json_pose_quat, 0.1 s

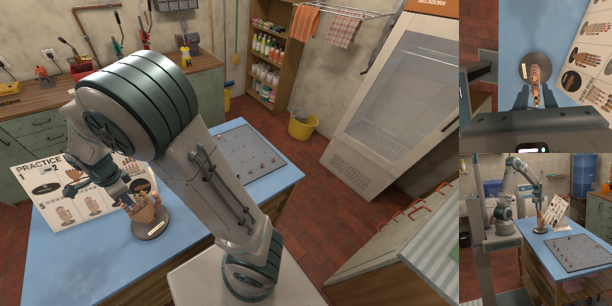R 427 254 222, 0 0 -100, 96 27 0, 27. Base. Camera -9 109 776, 58 -35 -74, -51 -86 0
{"arm": {"position": [0.427, 0.254, 0.222], "rotation": [0.003, 0.604, 0.797, -0.001], "gripper": 0.027}, "base": [0.000, 0.000, 0.000]}

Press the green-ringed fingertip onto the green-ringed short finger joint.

{"arm": {"position": [0.427, 0.254, 0.235]}}
